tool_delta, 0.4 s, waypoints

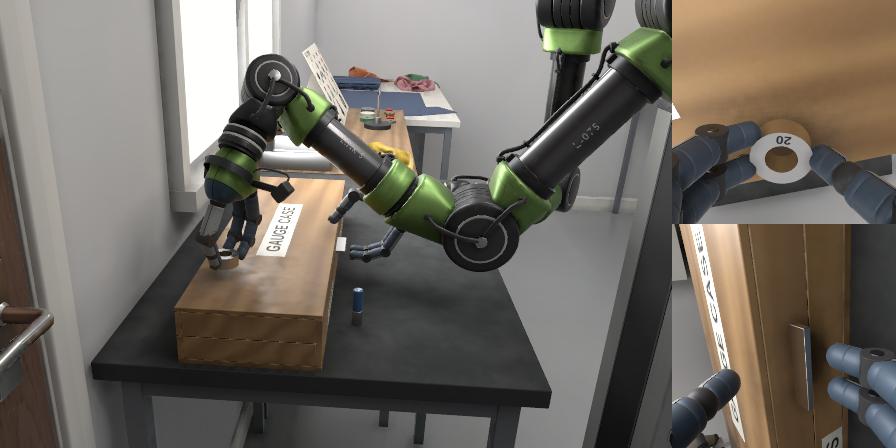R 31 386 940, -85 53 4, 53 85 -3, 53, tips 0 -36 145, 12 34 146, -12 35 147. L -145 346 761, -13 99 6, -41 0 -91, 29, tips 0 24 145, 12 -23 147, -12 -23 147. Base. Camera 464, 1 36 93, 100 -3 0

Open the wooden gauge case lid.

R500497504500500500501t500500500i500500500m500499500 L560477491504501525485t500486495i500512496m500512496 B500500500
